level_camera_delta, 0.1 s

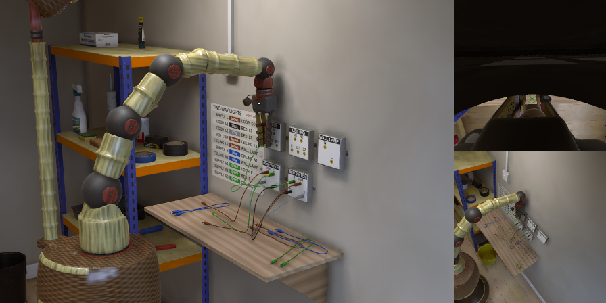R 145 518 2256, 4 100 2, 59 -1 -81, 17. Base. Camera 854, 0 24 97, 100 0 0

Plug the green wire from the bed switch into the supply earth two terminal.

R500500500500500500505 B500500500
